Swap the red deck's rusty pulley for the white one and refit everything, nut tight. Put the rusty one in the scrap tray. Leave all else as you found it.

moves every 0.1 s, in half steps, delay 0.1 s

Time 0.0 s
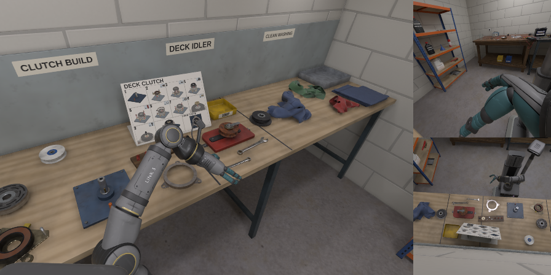C537 R525630380554566552561511422081t513490603i518589604m503590605e458642316

hold
R501496501
R501490501e500490500
R501478501e500478500
R499466501e499464499
R499454501e500454500
R499444501e503448503
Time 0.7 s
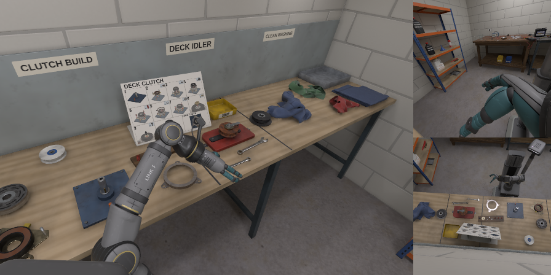C537 R525627380554566552561511422081t513490603i518589604m503590605e458639316

R501436501e507444504
R501438501e506444503
R501442501e501446501
R501446501e500446500
R501446501e500446500
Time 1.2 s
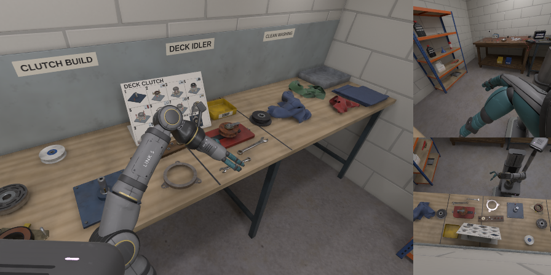C537 R525616380554566552561511422081t513490603i518589604m503590605e459628316

R501444501e501446501
R501446501e500446500
R501446501e500446500
R501448501e499446499
R500446503e500446500
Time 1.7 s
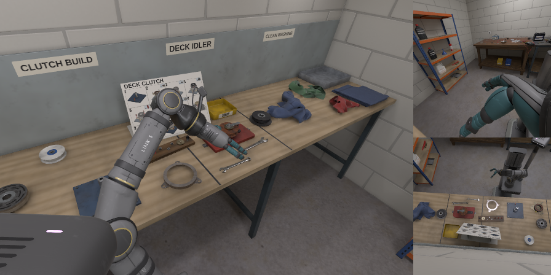C537 R525604380554566552561511422081t513490603i518589604m503590605e459617316

R500446503e500446500
R499446501e500446500
R500446500e500446500
R500446500e500446500
R501446501e500446500
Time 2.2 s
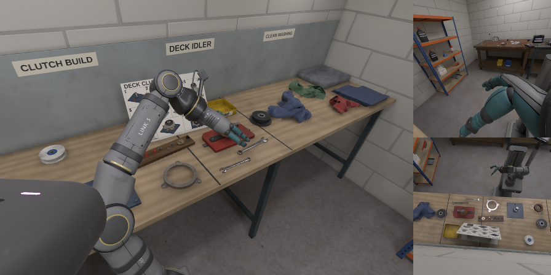C537 R525593380554566552561511422081t513490603i518589604m503590605e459606316

R501446501e500446500
R501446501e500446500
R501446501e500446500
R500448503e499446501
R500450503e497446500
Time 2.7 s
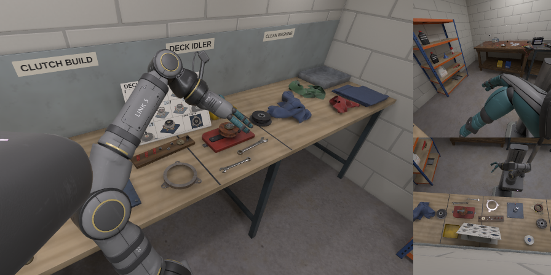C537 R525581380554566552561511422081t513490603i518589604m503590605e459595316

R500456503e493448496
R501466501e493456496
R501478501e494470497
hold
hold
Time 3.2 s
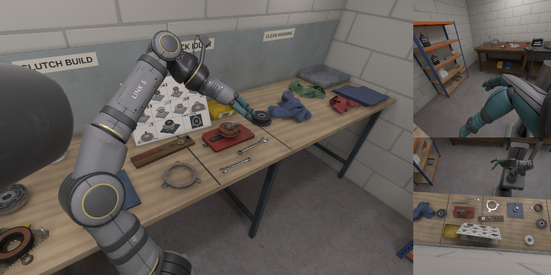C537 R526573380554566552561511422081t513490603i518589604m503590605e458585316

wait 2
Rm500499500
Ri498500500m500487500
Ri497500500m500460488
Ri496500500m501454471
Ri497500500m502464460
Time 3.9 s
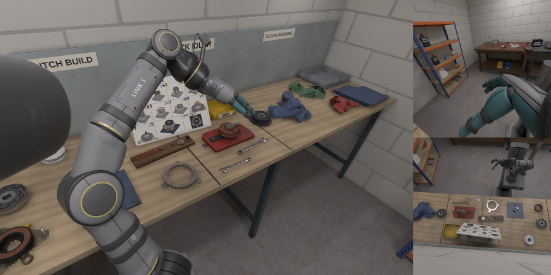C537 R525573380554566552561511422079t513490603i516589604m503573604e458584316

Rm502484469
Ri499500500
hold
hold
Rm500500499 B500498500
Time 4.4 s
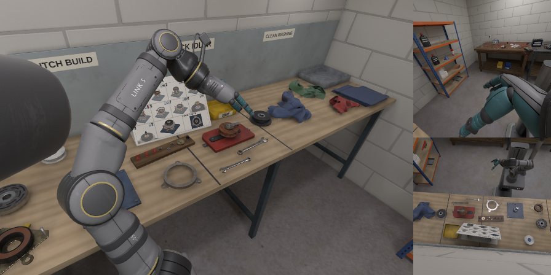C537 R525573380554566552561511422061t513490603i513589604m505537564e458584316

B500494500
B500487501
R503500503 B500479502
B500471502
B500465502
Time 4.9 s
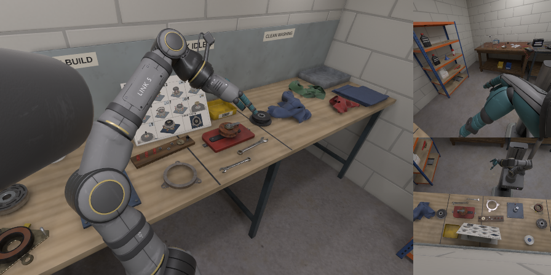C537 R528573381554566552561511422061t513489603i513589604m505536562e462584318

B500459502
B500452503
B500446504
B501441504
B501437504
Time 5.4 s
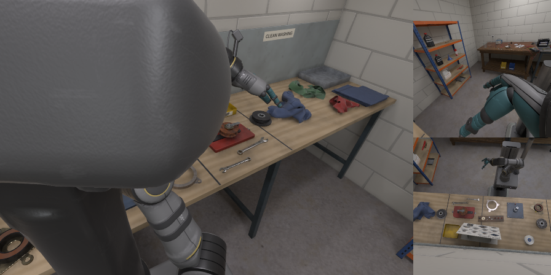C537 R545573392554566552562511422061t513489603i513589604m505536562e481584328

B500433504
B500430505
B500427505
B501425505
B500424505
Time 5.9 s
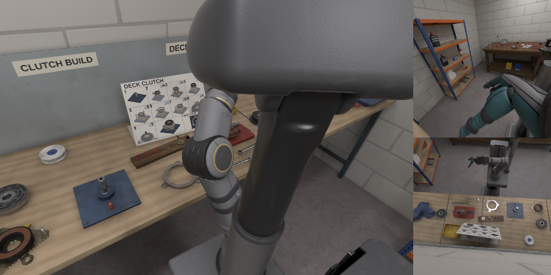C537 R577573411553566553563511423061t513489603i513589604m505536562e511584345

B500424505
B500424505
B501425505
B501426505
B500429504
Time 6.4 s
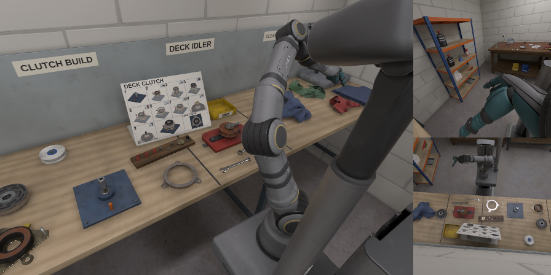C537 R609573431552566554565511424061t513489603i513589604m505536562e544584364

B500432504
B500436504
B500440504
B500445504
B500450503
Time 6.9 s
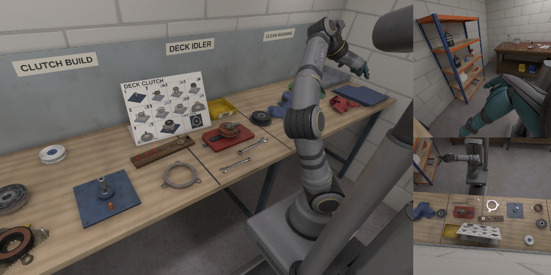C537 R637573450551566555566511425061t513489603i513589604m505536562e573584381

B501456503
B500463502
B500470502
B500477501
B500484501
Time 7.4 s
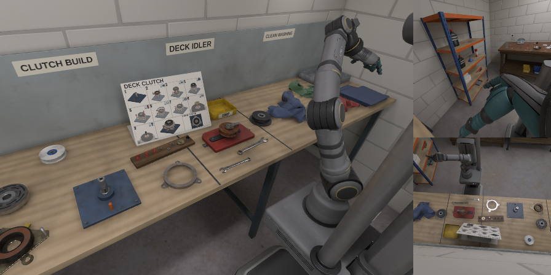C537 R655573462550566555566511426061t513489603i513589604m505536562e591584392

B500491501
hold
hold
hold
hold
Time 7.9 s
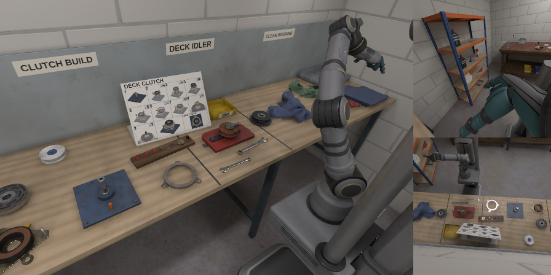C537 R658573464550566556567511426061t513489603i513589604m505536562e595584395

hold
R489510503496486501500t500505501i500495501
R474522505493472501500t500509500i500490499
R457536508487454504500t500511495i500489495
R448546509484442504500t500513489i500488488
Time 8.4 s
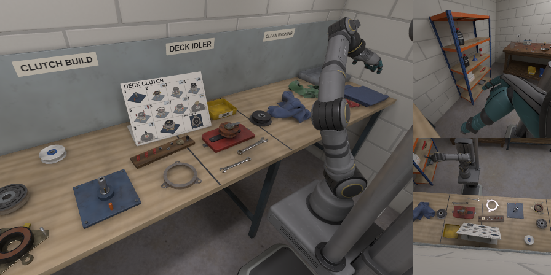C537 R656574464547567557571510430053t513494604i513583605m505536562e594584392

R442552512480434505500t500512487i500489488
R440554513480428505500t500512491i500490492
R439554515479428504500t501511495i501490497
R439556515480428505500t500507499i500497500
R437556516479428504500t500506498i501494498m500500499
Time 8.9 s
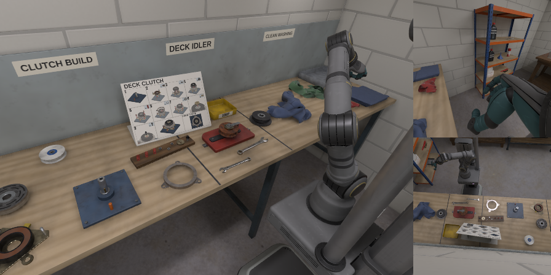C537 R642586467513577562596506473022t514515591i514563592m505536562e593585377

R436556517480428502500t500499500i500498500m499500500
R436556517480428500500t500501500i500498500m500500501
R436556517482428495500m500500501
R435556519482428493500t501508498i502490497m500500499
R435556519485428490500t500501500i500499500m500500499
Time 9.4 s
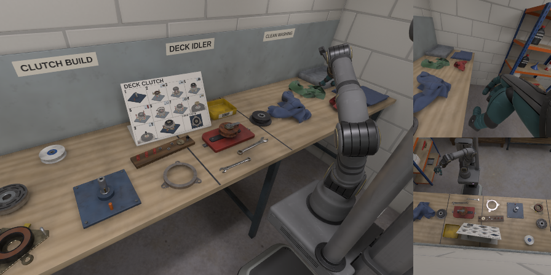C537 R628598469484585550597505523018t513518591i514560591m505536563e599585366

R432556519485428487500
R433556517485428487500m500500501
R432556519486428486500t500499500e540488501
R432556519486428486500i500501500e541484511
R432556519486428486500e541484519
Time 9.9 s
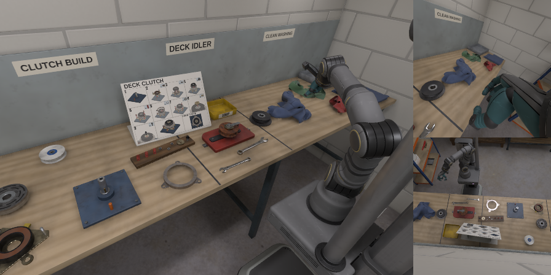C537 R615608472472591530577502564016t513519591i514559591m505536562e608583363

R432556519488428484500e542482526
R430558520490428484500e540482533
R429556519495428483500e536482537
R428556517497428483500e532484539
R429556516500428480500
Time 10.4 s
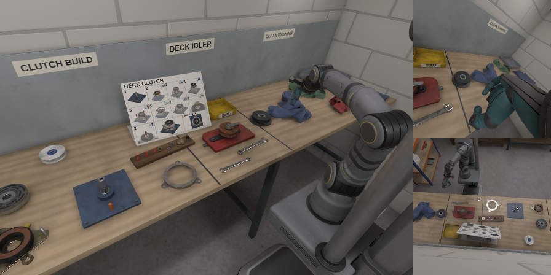C537 R599621475475597507531502595016t514519590i514560591m505536563e616579368

R428558514503428480500
R429558516505428482500
R429558516506428483500
R430560514506430483500
R435566513506434483500
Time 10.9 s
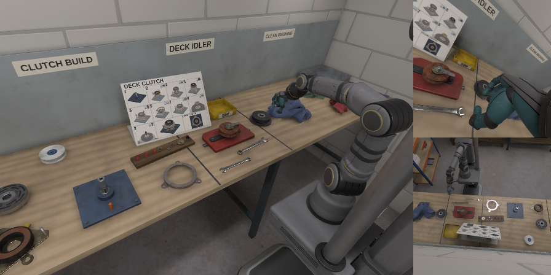C537 R585633478487599499480499598017t514519590i514560591m505536563e621577378

R442572512505442485500
R453578509504452487500
R463580508504462490500
R473584504502472493500
R479586504501480496500
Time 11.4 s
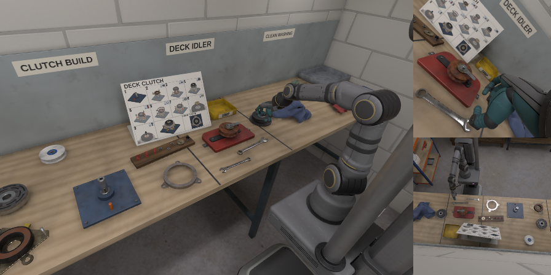C537 R575649479498600499445499584017t514519590i514560591m505536563e622576391

R486590503500486497500
R491592503501492499500
R496584501501496499500
R499570501
R500544500
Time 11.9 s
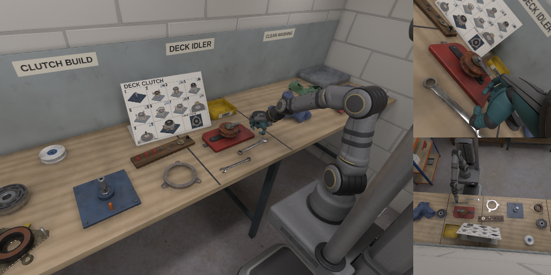C537 R572667480500600500439500579017t514519590i514560591m505536563e621578402

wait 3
R501500501
hold
hold
R499502501
R499506501
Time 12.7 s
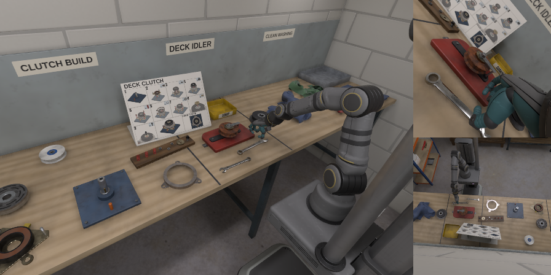C537 R572671480500600500439500579017t514519590i514560591m505536563e621579405

R499512501
R500514500500498500500
R500516500
R500514500
R499514501
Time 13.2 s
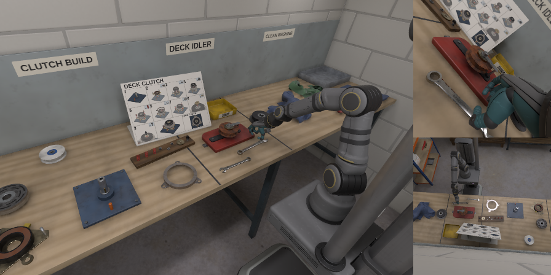C537 R572674480500600500438500579017t514519590i514560591m505536563e621580406

R499514501
R499516501
R500516500
R500516500
R500514500
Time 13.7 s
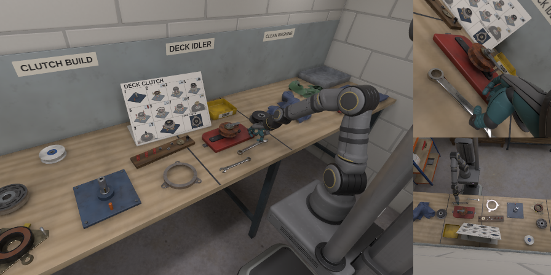C537 R572677480500600500438500579017t514519590i514560591m505536563e621581409

R500514500
R499514501
R499514501
R499514501500498500500
R500514500
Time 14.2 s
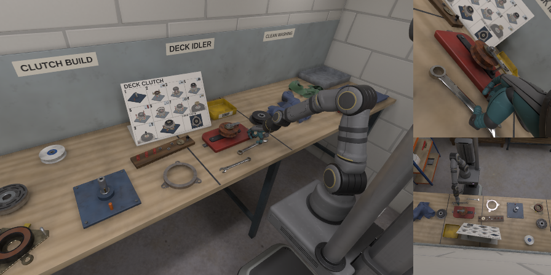C537 R571680480500600500438500578017t514519590i514560591m505536563e621581411

R500516500
R499516499
R497516500
R499514501
R499514501
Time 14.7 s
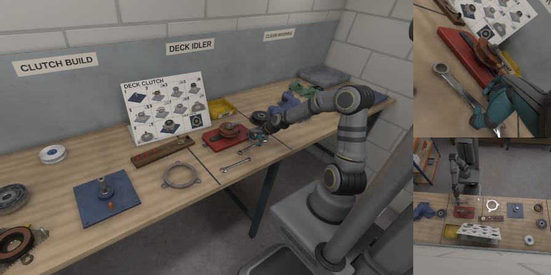C537 R571683479500600500437500578017t514519590i514560591m505536563e621582413

R501514501
R500514500
R500514500
R500514500
R501516501
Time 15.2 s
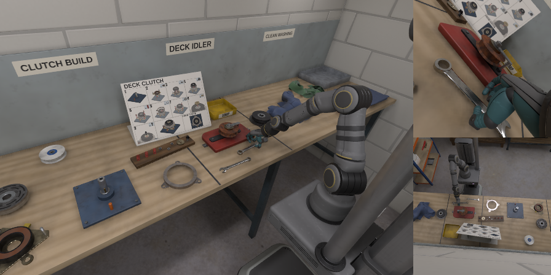C537 R571686479500600500437500578017t514519590i514560591m505536563e621584415

R501516501
R501514501
R500500500
hold
Ri500501501
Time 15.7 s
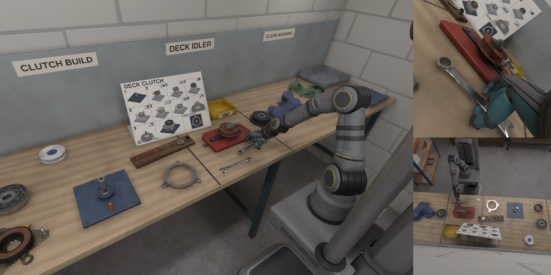C537 R571688479500600501437499578016t514519590i514559591m505536563e622584417

hold
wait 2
R500496503t501502501i500498501
R500494503t501505500i500496500
R501494501i501495500
Ri500495500
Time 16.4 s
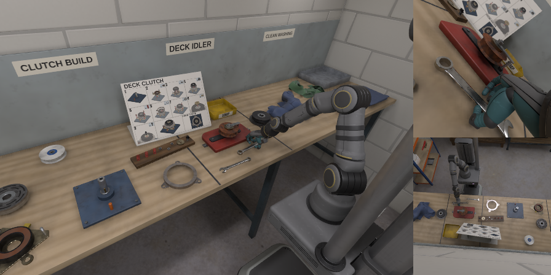C537 R571687480500600500437500578014t514521591i514558592m505536563e621584416

Rt500502500i500495500
Rt500502500i500495500
Rt500502500i501495500
Rt500503500i501495500
Rt500500499i500498499m500500499
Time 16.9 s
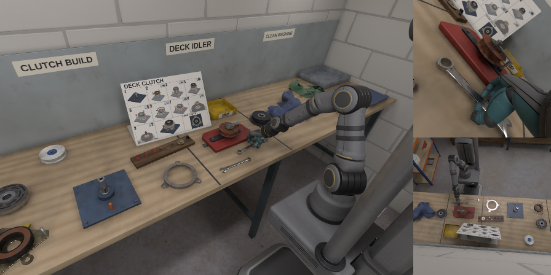C537 R571687479500600500437500578007t514525591i515551592m505536563e621584416

Rt500502498i500497497m500500498
Rm500500497
Rt501505498i501496498m500500497
Ri501494498m500500497
Rt500505498m500500497
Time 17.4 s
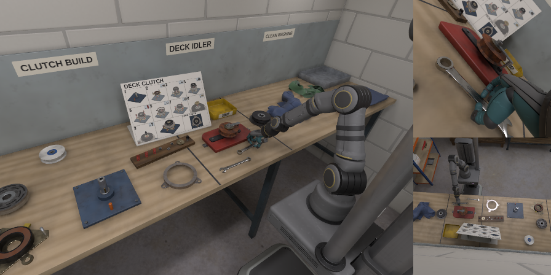C537 R571687479500600500437500578006t514525590i515551591m505536560e621584416

Rt500506498i501493497
Ri501492497m500500497
hold
Rt501507497m500500498
hold
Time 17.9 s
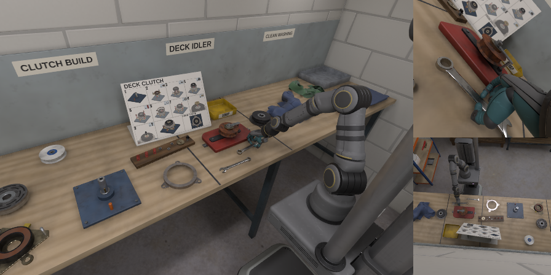C537 R571687479500600500437500578006t515525591i515551592m505537556e621584416

Rm500501498
hold
hold
R499492501
R499484501
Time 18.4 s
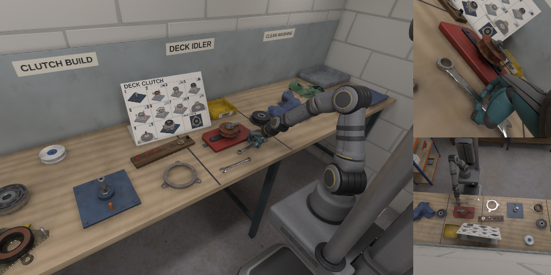C537 R571687479500600500437500578007t515525591i515551592m505537553e621584416

R499466501
R501448501
R501420501
R501398501
R499384499500502500500
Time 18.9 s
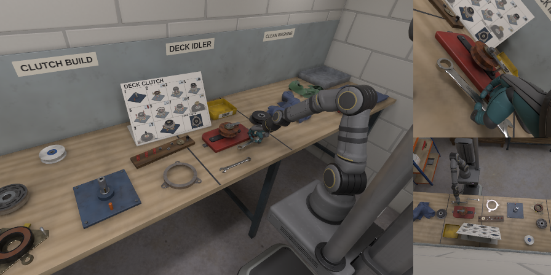C537 R571677480500600500437500578007t515525591i515550592m505537553e621581411

R497382497500504500500
R494394491500510500500
R490412484500516500500
R485436476500524500500
R479456470499532501500
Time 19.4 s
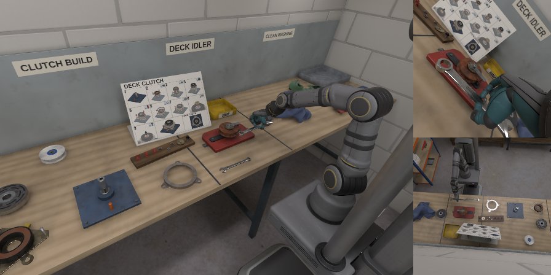C537 R570656478500600500442500582007t515525591i515550592m505537553e621577396

R474474464497538500500
R471488461497544500500
R468496458500546500500
R470498460500548500500
R470498460500546500500
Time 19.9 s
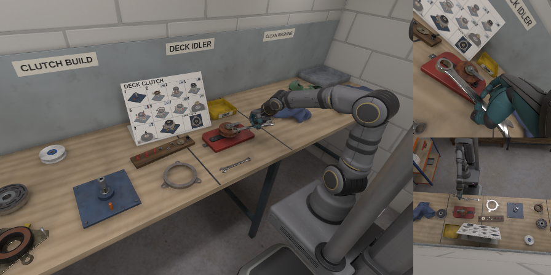C537 R564651470500600499467501594007t515525591i515550592m505537553e621576389

R472498463500542500500
R476498470501534501500
R483498477501526501500
R490498487500516500500
hold
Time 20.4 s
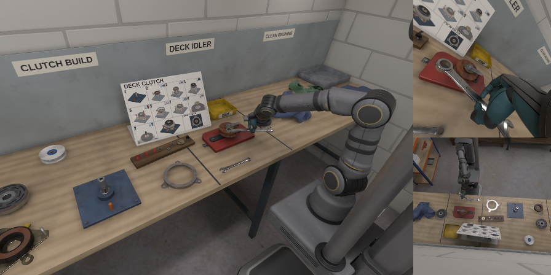C537 R559651463500600500492500600007t515525591i515550592m505537553e620576389

hold
hold
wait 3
R501498504
hold
hold
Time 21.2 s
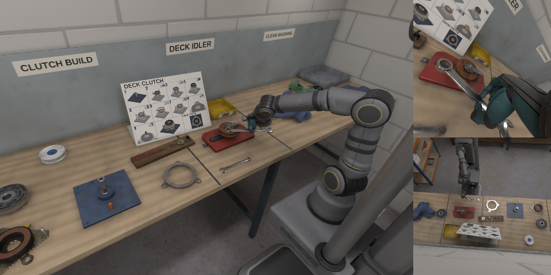C537 R559651463500600500494501600007t515525591i515550592m505537553e619576389

hold
R501500501
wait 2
R524498507500510500500
R549498516500520500500
R583498528500534500500t500507497i502492495
R604500533500542500500
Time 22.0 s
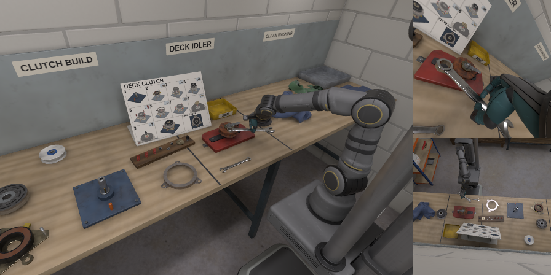C537 R562651464500600500498500600007t515525591i515550592m505537553e620576388

R618500539500546500500
R624500539500548500500
R625498540500550500500
R628498540500550500500
R627500542500550500500
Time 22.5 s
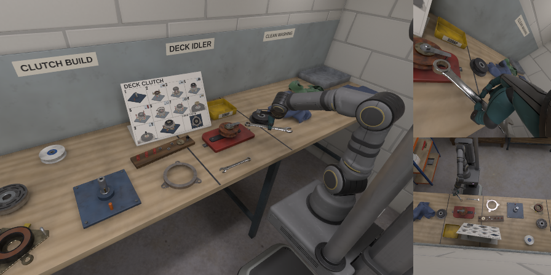C537 R585651471499600500530501595007t515525591i516550592m505537553e622576385

R627500542500550500500
R625500540500550500500
R624500539501550499500
R620506537500548497500
R610516536500544497500
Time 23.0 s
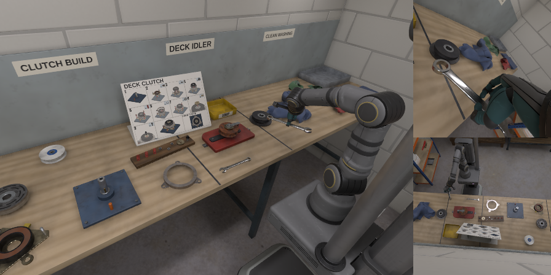C537 R611651479499600500561501579007t515525591i516550592m505537553e623576388

R593532530499536499500
R573544524500528500500
R552558516500520500500
R537568512501514499500
R521582507500508500500
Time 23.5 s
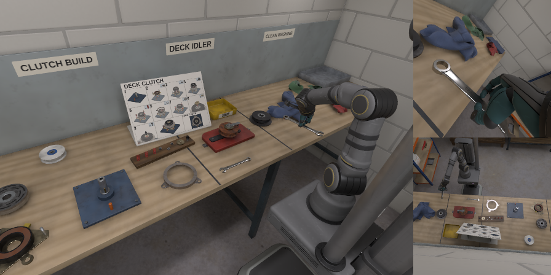C537 R630658485499600500579501561007t515525591i516550592m505537553e624577397

R513590504500506500500
R506584503e510516551
R501570501
R500544500
hold
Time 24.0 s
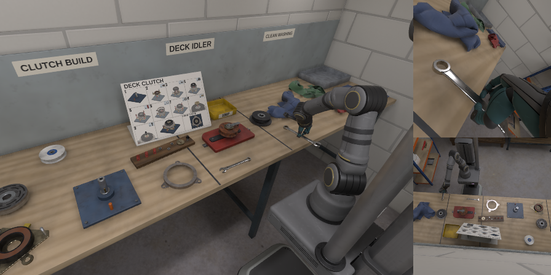C537 R633675486499600499582501557007t515525591i516550592m505537553e626580408

hold
hold
hold
R500514500500506500500
R500528500500510500500
R500536500500510500500
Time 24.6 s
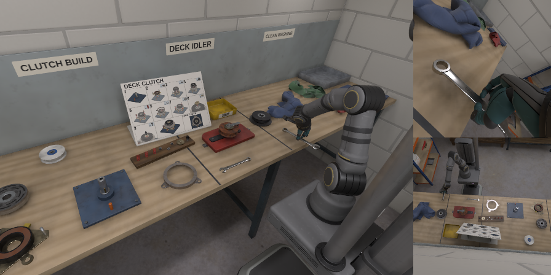C537 R633678486499600500582501557007t515525591i516550592m505537553e626581410

R500536503500508500500
R499532501t501508496i501493496
R499528501
R500520500
hold
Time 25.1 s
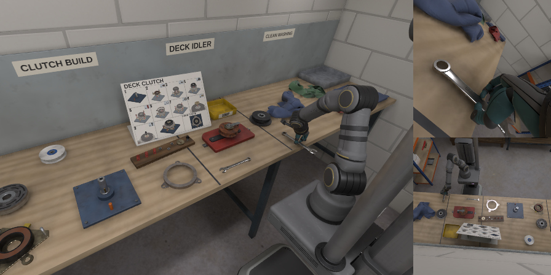C537 R632685486499600500585501552007t515525591i516550592m505537553e626584416

hold
hold
R500500500t500506497i500495497
Rt500502499i500498499
Rt500499500i500501500
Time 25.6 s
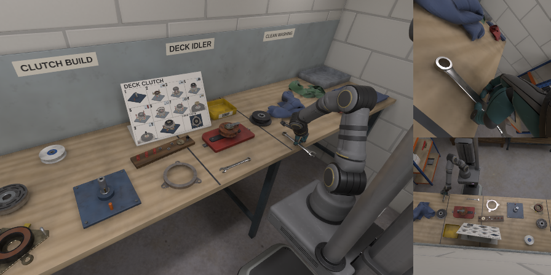C537 R633687486499600500585501552007t515525591i516550592m505537553e626584416

Rt500498500
Rt500497500i500502500
Rt500497500i500503500
Rt499494500i499509500m500499504
Rt499496500m500499506
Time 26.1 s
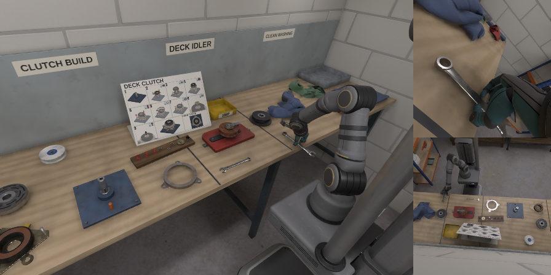C537 R633687486499600500585501552011t515521591i516553592m505537553e626584416

Rt499498500m500499506
Ri499502500m500500505
hold
Rm500500502
hold
Rm500500501
